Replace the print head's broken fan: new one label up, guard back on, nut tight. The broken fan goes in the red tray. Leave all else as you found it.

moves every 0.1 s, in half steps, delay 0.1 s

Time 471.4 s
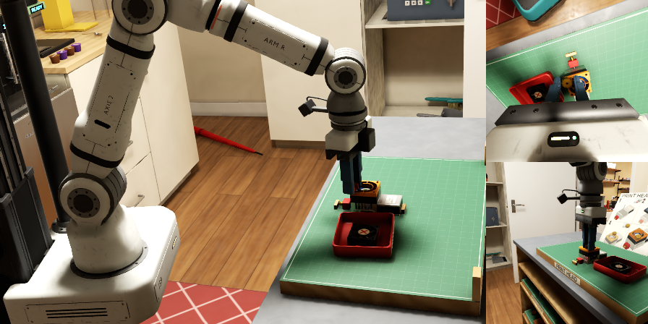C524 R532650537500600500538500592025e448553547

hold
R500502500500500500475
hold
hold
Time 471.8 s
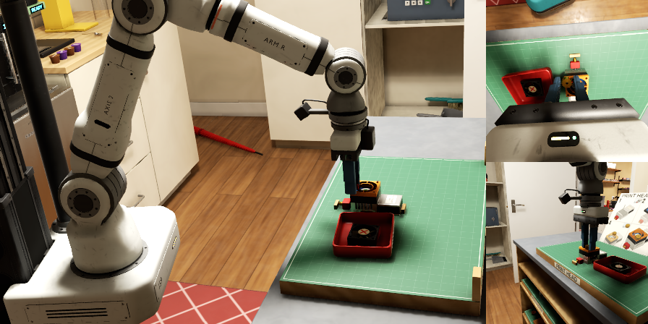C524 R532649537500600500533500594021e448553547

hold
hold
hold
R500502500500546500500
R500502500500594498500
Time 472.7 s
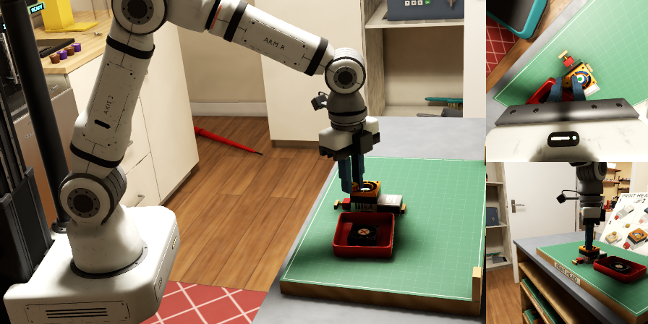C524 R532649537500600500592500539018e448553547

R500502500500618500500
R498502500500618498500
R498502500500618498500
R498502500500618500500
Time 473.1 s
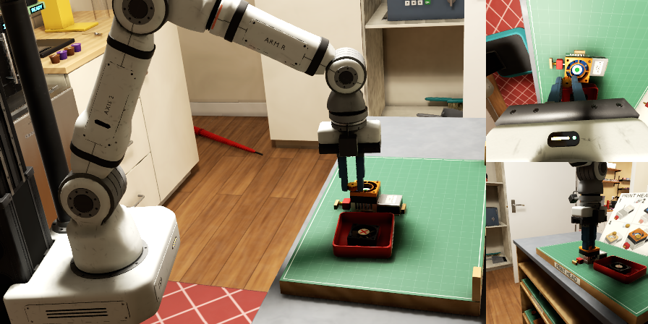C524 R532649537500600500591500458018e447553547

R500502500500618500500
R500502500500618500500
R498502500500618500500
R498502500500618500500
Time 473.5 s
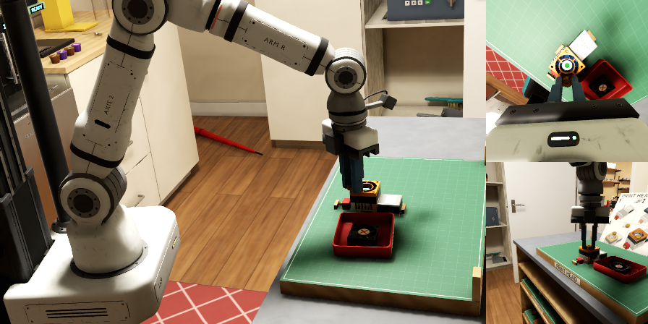C524 R532650537500600500530500405018e448553547

R498502500500618500500
R498502500500618500500
R498502500498618500500
R498502500498618500500
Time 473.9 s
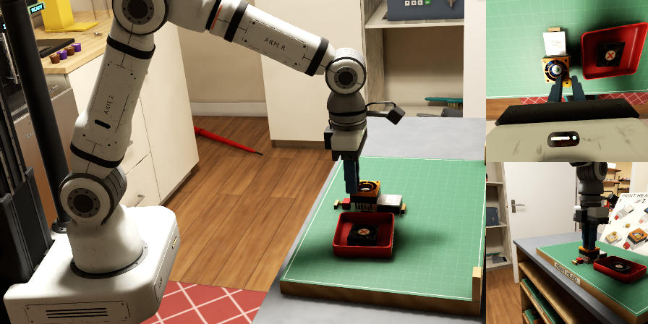C524 R532650537500600500450500414018e448553547

R498502500500618500500
R498502500500618500500
R498502502500618500500
R500502502500618500500
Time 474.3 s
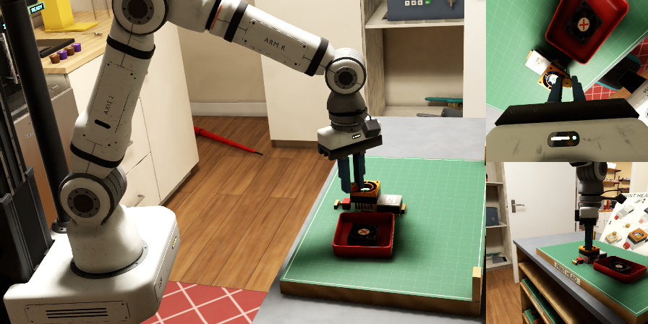C524 R532650537500600500402500479018e448553547

R500502502500618500500
R500502502500618500500
R500502502500618498500
R500502500500618498500
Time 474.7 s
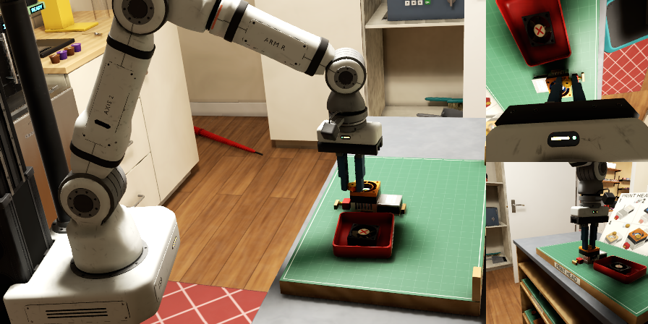C524 R532650537500600500419500559018e448553547

R500502500500618500500
R500502500500610500510
R500502500500572498507
R500502500500530500500
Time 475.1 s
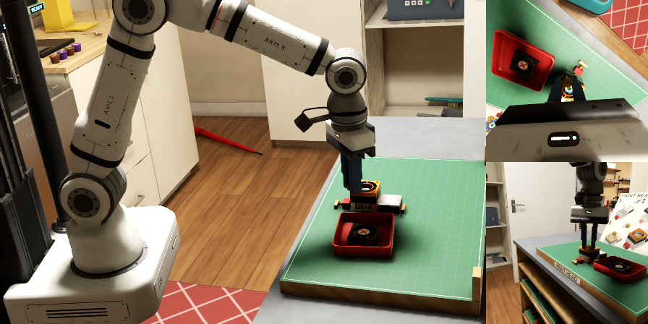C524 R532650537500600500484500599020e448553547

hold
R500502500500492500500
R500502500500452500500
R498502500500410500500
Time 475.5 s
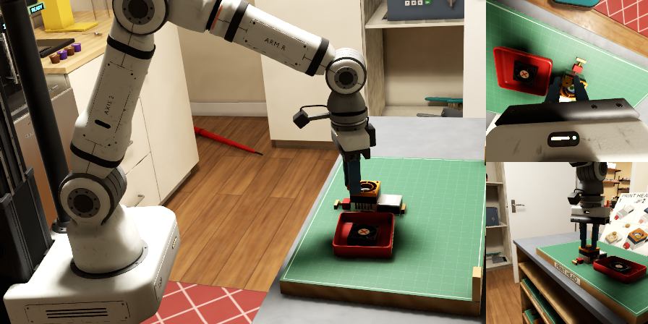C524 R532650537500600500486500599025e448553547

R500502500500388500500
R500502500500382500500
R500502500500382500500
R500502500500382500500
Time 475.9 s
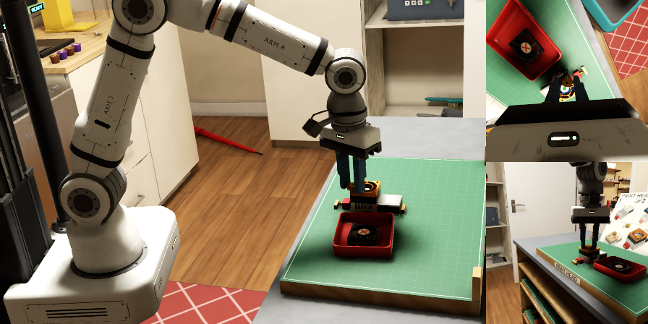C524 R532650537500600500420500560025e448553547

R500502500500382500500
R500502500500382500500
R500502500500382500500
R500502500500382500500
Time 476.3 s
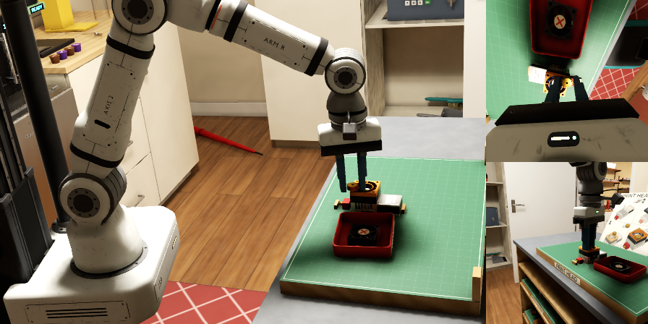C524 R532650537500600500402500481025e448553547

R498502500500382500500
R498502500500382500500
R500502500498382500500
R500502500498382500500
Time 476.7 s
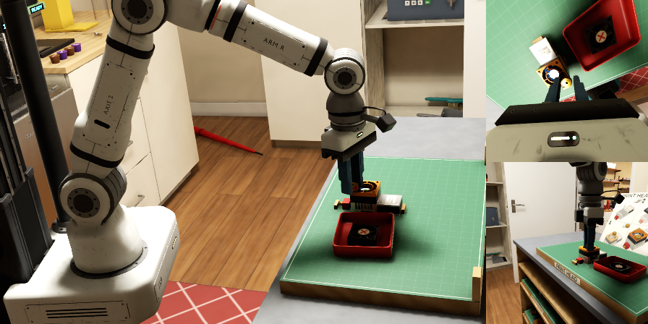C524 R532650537500600500448501414025e447553547

R500502502500382502500
R500502500500382502500
R500502500500382500500
R500502500500382500500
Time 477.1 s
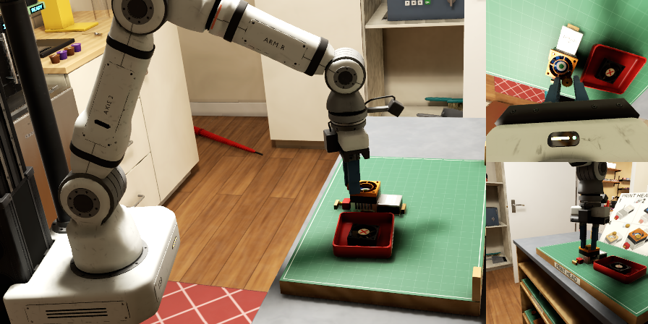C524 R532650537500600500529500404025e448553547

R500502500500382500500
R500502500498382500500
R498502500498382500500
R498502500500382500500
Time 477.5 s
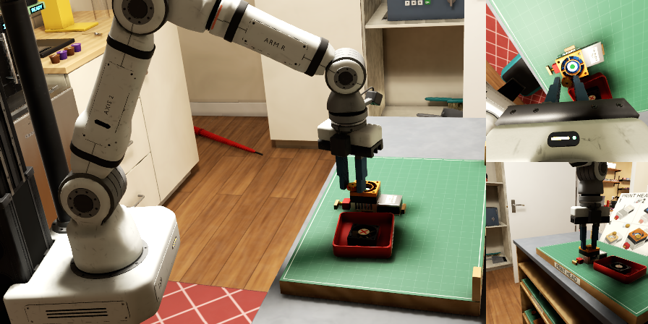C524 R532650537500600500590500457025e447553547

R500502500500382502500
R500502500500382500500
R500502502500382500500
R500502500500382500500
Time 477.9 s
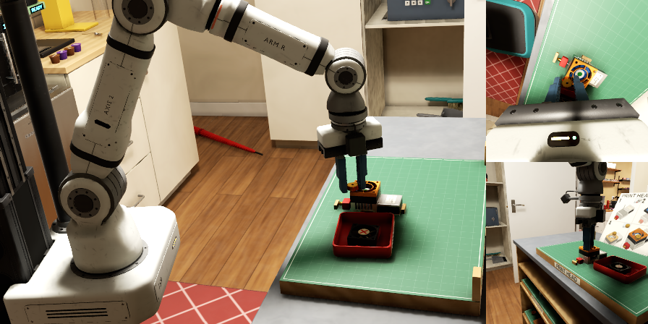C524 R532650537500600500592500538025e448553547

R500502500500382500500
R500502500500390500500
R500502500500430500500
R500502500500472500500
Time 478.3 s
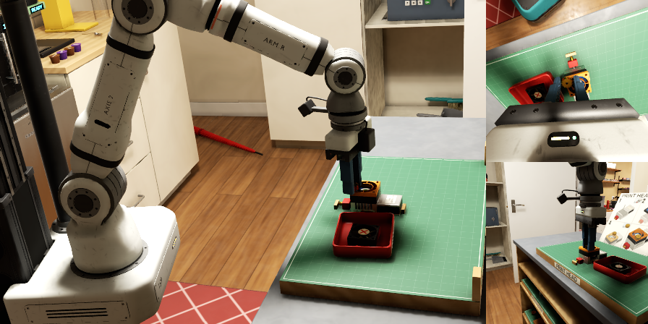C524 R532650537500600500538500592025e448553547

hold
R498502500500500500475
hold
hold
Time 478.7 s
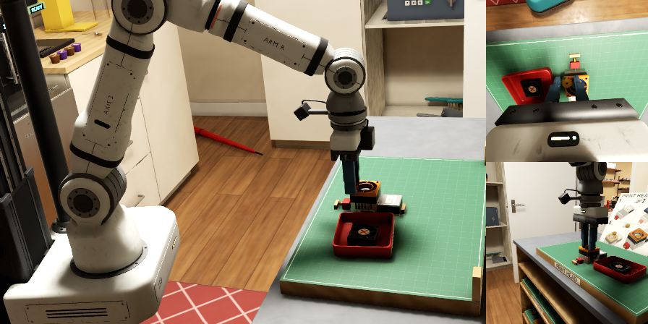C524 R532650537500600500533500594025e448553547

hold
hold
hold
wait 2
R500502500500546500500
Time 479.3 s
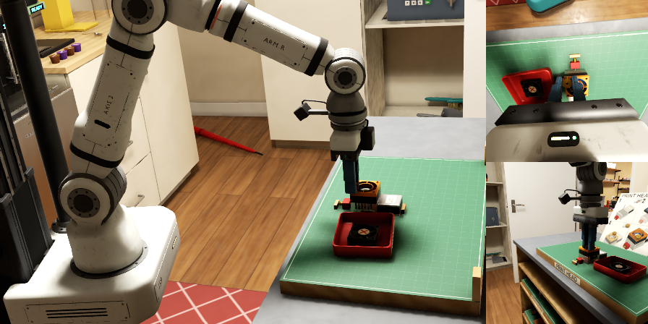C524 R532650537500600500533500594018e448553547

R500502500500592500500
R500502500500616500500
R500502500500618500500
R500502500500618500500
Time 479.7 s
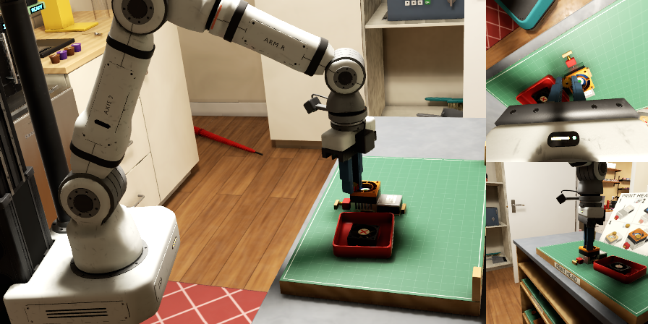C524 R532650537500600500582500558018e448553547

R500502500500618500500
R500502498500618500500
R500502498500618500500
R498502500498618500500
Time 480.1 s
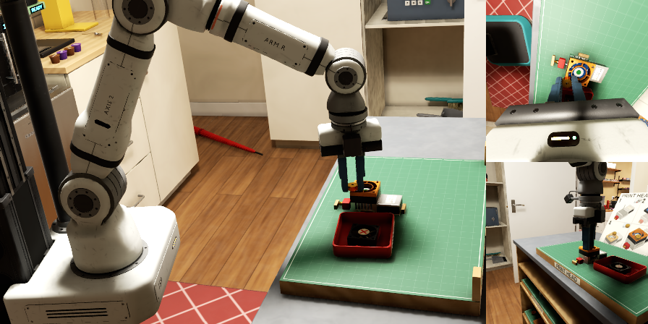C524 R532650537500600500598500478018e448553547

R498502500498618500500
R498502500500618500500
R498502500500618498500
R498502500500618500500
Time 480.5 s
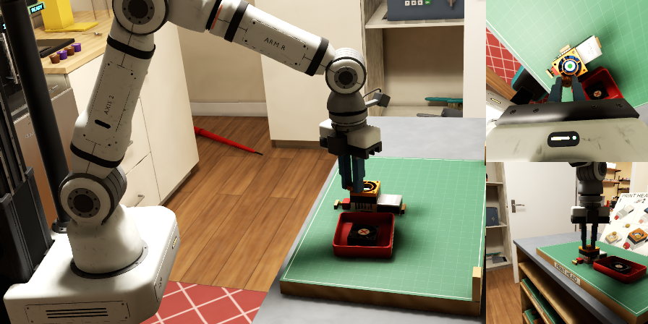C524 R532650537500600500549500413018e448553547

R498502500500618500500
R498502500500618500500
R498502500500618500500
R498502502500618500500
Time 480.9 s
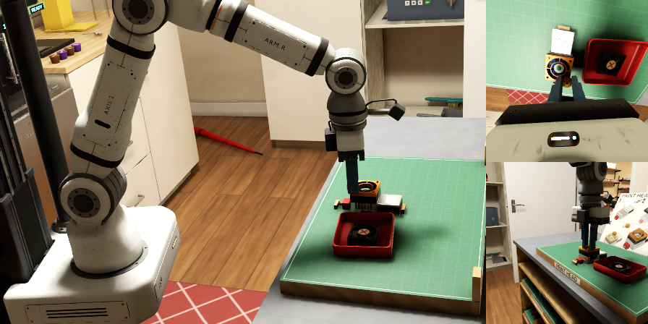C524 R532650537500600500469500405018e448553547

R498502502500618500500
R498502502500618500500
R498502502500618498500
R498502502500618498500
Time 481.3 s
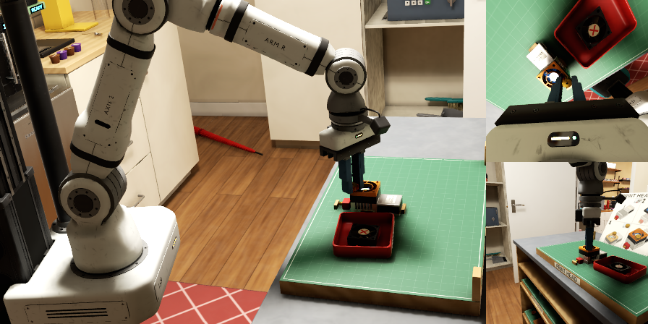C524 R532650537500600500409500460018e448553547

R500502502500618500500
R500502502500618500500
R500502502500618498500
R500502500500618498500
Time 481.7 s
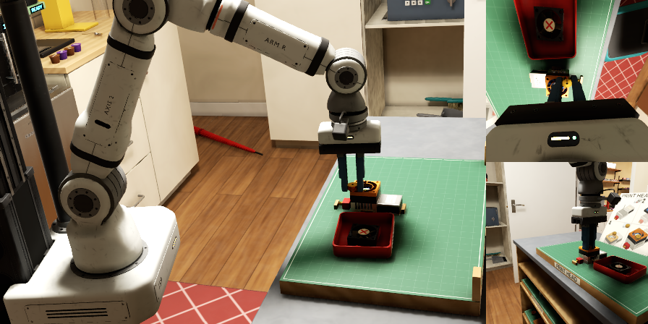C524 R532650537500600500409500541018e448553547

R500502500500618498500
R500502500500618498500
R500502500500610498510
R500502500500572500507
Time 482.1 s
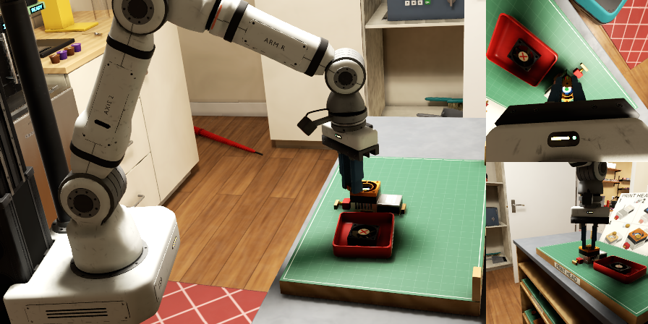C524 R532650537500600500469500595018e448553547

R500502500498530500500
hold
R500502500500492500500
R500502500500452500500
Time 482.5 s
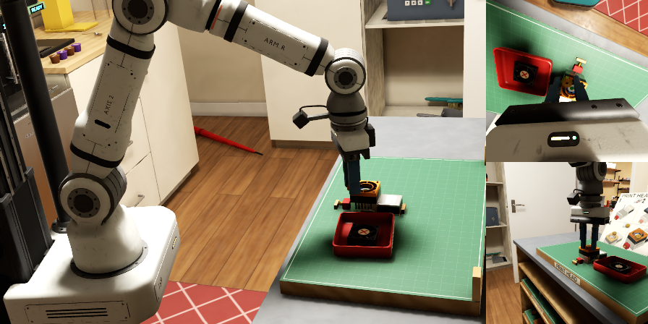C524 R532650537500600500490500600025e448553547

R500502500500410500500
R500502500500388500500
R500502500500382500500
R500502500500382500500
